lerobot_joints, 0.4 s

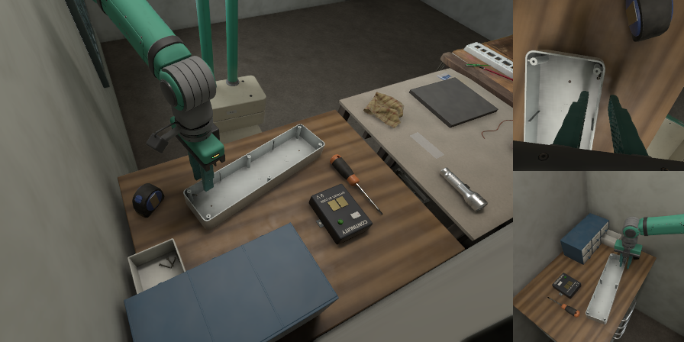R joints 77 99 -107 101 95 -72 -87, 550 -312 44, 0 0 -100, -94 -33 0, 30. Camera 955 -360 613, -55 25 -80, 35 94 6
{"j1.pos": 77.1, "j2.pos": 98.8, "j3.pos": -107.1, "j4.pos": 101.4, "j5.pos": 95.4, "j6.pos": -71.5, "j7.pos": -87.0, "grip.pos": 23}

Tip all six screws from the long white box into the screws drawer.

{"j1.pos": 77.3, "j2.pos": 98.9, "j3.pos": -107.1, "j4.pos": 100.8, "j5.pos": 95.7, "j6.pos": -71.6, "j7.pos": -87.8, "grip.pos": 23}
